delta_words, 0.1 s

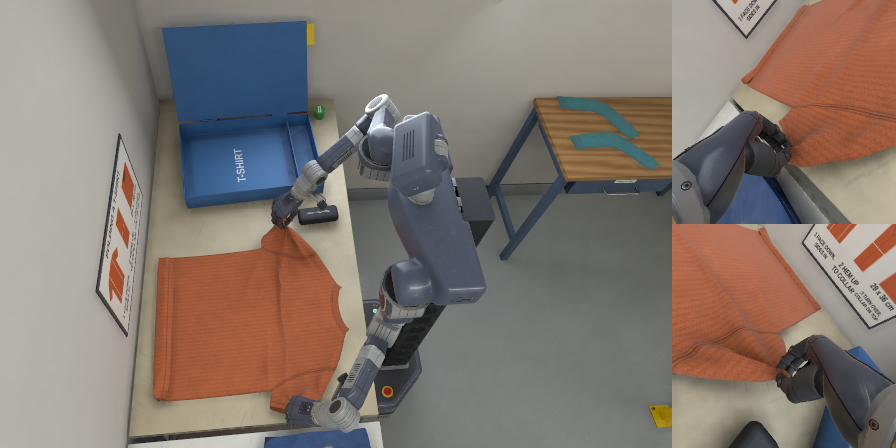R -24 1596 1005, 0 100 0, -85 0 -52, 0, tips 17 46 121, 22 62 125, 4 60 125, -12 57 122, -27 59 109. L 53 1609 358, 0 100 0, 95 0 -32, 0, tips 16 -47 121, 21 -59 126, 4 -55 125, -13 -50 122, -27 -53 109. Base. Camera 2462, 8 84 53, 100 -10 0

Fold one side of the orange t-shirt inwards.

R right 11 away 5 close 1t501518491i499484494m501494498r500501500l500500500 L right 11 away 5t502480490i499519493m501507497r500500500l500500500 B500500500
